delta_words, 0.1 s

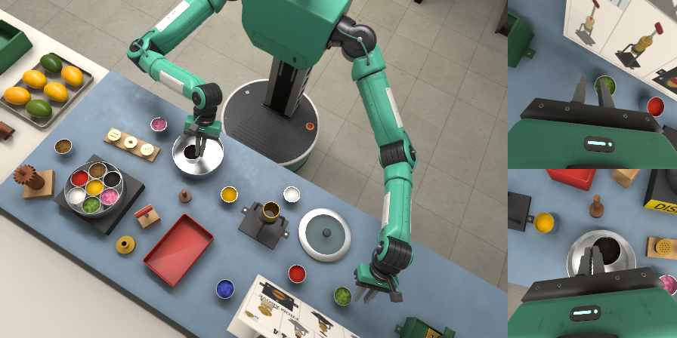R -89 1079 500, -13 86 -49, -99 -6 15, 4. L 422 1102 46, -18 84 -51, -97 -7 22, 22. Base. Camera 1194, 8 92 38, 100 -9 0

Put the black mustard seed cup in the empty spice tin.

R left 32 down 3 away 2 cw 1 close 3 L right 0 B500500500
